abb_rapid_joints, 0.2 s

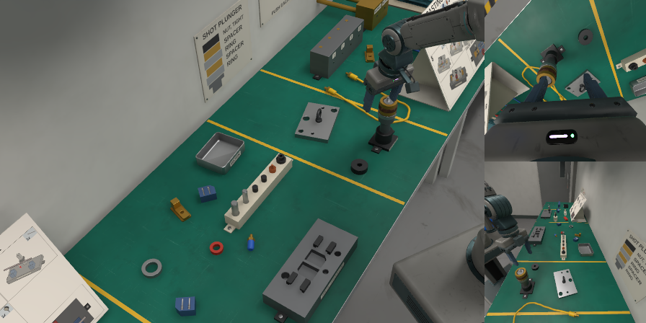R joints 9 14 14 113 -6 42 5, 533 22 190, 20 1 -98, -5 100 0, 72. Torso joints 478. Base. Camera -353 720 1117, 66 -23 -72, -40 -91 -8
MoveAbsJ [9.2,14.0,13.8,113.2,-5.6,41.9,5.0], vmax, fine, tool0;
g_MoveTo 72.0;
Set_torso [477.5];
Set_base [0.0,0.0,0.0];

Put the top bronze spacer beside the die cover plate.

MoveAbsJ [11.7,13.9,11.6,113.8,-5.3,35.9,5.0], vmax, fine, tool0;
